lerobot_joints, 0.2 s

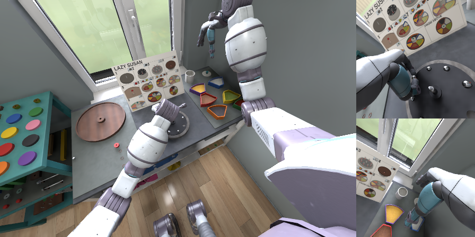R joints 68 32 -1 96 33 -99 4, 808 -437 323, -1 0 -100, 100 0 -1, 119, tips 21 -14 152, 30 130 154, 6 130 155. L joints 48 5 -48 107 -15 -101 59, 628 -81 37, 0 2 -100, -96 -29 0, 2, tips 24 -41 133, 27 -73 135, 8 -54 86. Torso joints 436. Base. Head -22 56. Camera 202 -26 673, 51 -20 -83, -37 -93 0
{"right_j1.pos": 68.2, "right_j2.pos": 32.3, "right_j3.pos": -0.5, "right_j4.pos": 96.2, "right_j5.pos": 32.6, "right_j6.pos": -99.1, "right_j7.pos": 3.6, "right_grip.pos": 100, "right_thumb_x.pos": 21.3, "right_thumb_y.pos": -13.6, "right_thumb_z.pos": 151.9, "right_index_x.pos": 29.9, "right_index_y.pos": 129.6, "right_index_z.pos": 153.6, "right_middle_x.pos": 5.8, "right_middle_y.pos": 130.2, "right_middle_z.pos": 154.5, "left_j1.pos": 47.9, "left_j2.pos": 5.2, "left_j3.pos": -47.6, "left_j4.pos": 107.4, "left_j5.pos": -15.2, "left_j6.pos": -101.1, "left_j7.pos": 59.0, "left_grip.pos": 2, "left_thumb_x.pos": 24.1, "left_thumb_y.pos": -40.8, "left_thumb_z.pos": 133.4, "left_index_x.pos": 26.8, "left_index_y.pos": -73.3, "left_index_z.pos": 135.0, "left_middle_x.pos": 8.4, "left_middle_y.pos": -54.0, "left_middle_z.pos": 85.8, "t1.pos": 436.4, "forward.pos": 0.0, "left.pos": 0.0, "turn_left.pos": 0.0, "pan.pos": -21.5, "tilt.pos": 56.5}

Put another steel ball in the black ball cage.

{"right_j1.pos": 68.2, "right_j2.pos": 32.3, "right_j3.pos": -0.5, "right_j4.pos": 96.2, "right_j5.pos": 32.6, "right_j6.pos": -99.1, "right_j7.pos": 3.6, "right_grip.pos": 100, "right_thumb_x.pos": 21.2, "right_thumb_y.pos": -13.5, "right_thumb_z.pos": 151.9, "right_index_x.pos": 30.0, "right_index_y.pos": 129.5, "right_index_z.pos": 153.6, "right_middle_x.pos": 5.7, "right_middle_y.pos": 130.2, "right_middle_z.pos": 154.5, "left_j1.pos": 47.5, "left_j2.pos": 5.3, "left_j3.pos": -47.6, "left_j4.pos": 107.0, "left_j5.pos": -15.4, "left_j6.pos": -100.5, "left_j7.pos": 59.2, "left_grip.pos": 1, "left_thumb_x.pos": 24.1, "left_thumb_y.pos": -40.8, "left_thumb_z.pos": 133.4, "left_index_x.pos": 26.8, "left_index_y.pos": -73.3, "left_index_z.pos": 135.0, "left_middle_x.pos": 8.4, "left_middle_y.pos": -54.0, "left_middle_z.pos": 85.9, "t1.pos": 436.4, "forward.pos": 0.0, "left.pos": 0.1, "turn_left.pos": 0.0, "pan.pos": -21.4, "tilt.pos": 56.5}
